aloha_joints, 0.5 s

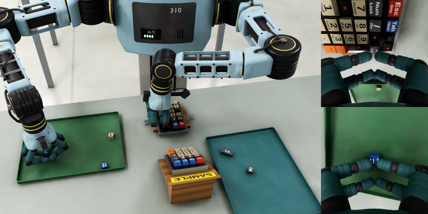R joints 88 70 -98 103 87 -76 -89, 471 -337 5, 6 4 -100, -54 84 0, 6, tips 19 -11 108, 19 11 108, -19 8 107, -19 -8 107. L joints 90 21 -96 117 -95 78 108, 339 -24 33, 2 -12 -99, 98 19 0, 3, tips 19 8 109, 19 -11 110, -19 -7 109, -19 7 109. Torso joints 657. Base. Camera 1044 -3 781, -72 -1 -70, -1 100 0
[1.577, 0.362, -1.680, 2.040, -1.652, 1.356, 1.877, 0.03, 0.019, 0.008, 0.109, 0.019, -0.011, 0.110, -0.019, -0.007, 0.109, -0.019, 0.007, 0.109, 1.544, 1.225, -1.718, 1.800, 1.518, -1.332, -1.558, 0.05, 0.019, -0.011, 0.108, 0.019, 0.011, 0.108, -0.019, 0.008, 0.107, -0.019, -0.008, 0.107, 0.657, 0.000, 0.000, 0.000]

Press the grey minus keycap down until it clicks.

[1.553, 0.360, -1.706, 2.033, -1.685, 1.335, 1.876, 0.00, 0.019, -0.004, 0.099, 0.019, 0.007, 0.094, -0.019, 0.011, 0.094, -0.019, -0.011, 0.094, 1.569, 1.228, -1.695, 1.833, 1.535, -1.375, -1.558, 0.00, 0.019, -0.006, 0.106, 0.019, 0.004, 0.104, -0.019, 0.004, 0.104, -0.019, -0.004, 0.104, 0.656, 0.000, 0.000, 0.000]
